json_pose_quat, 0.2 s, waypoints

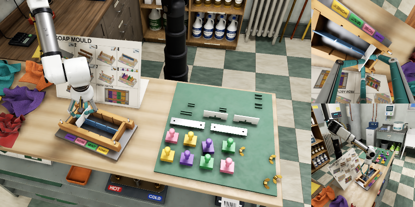R 176 -701 87, -25 -5 -97, -87 -41 25, 22, tips 0 2 197, 21 13 200, -22 12 200. Base. Camera 899 -878 914, -51 39 -76, 66 75 -6
{"arm": {"position": [0.176, -0.701, 0.087], "rotation": [0.090, 0.836, -0.534, -0.094], "gripper": 0.022, "thumb": [0.000, 0.002, 0.197], "index": [0.021, 0.013, 0.200], "middle": [-0.022, 0.012, 0.200]}, "base": [0.000, 0.000, 0.000]}

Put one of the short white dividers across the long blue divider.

{"arm": {"position": [0.176, -0.701, 0.079], "gripper": 0.020, "thumb": [0.000, 0.014, 0.192], "index": [0.018, 0.000, 0.197], "middle": [-0.019, 0.001, 0.198]}}
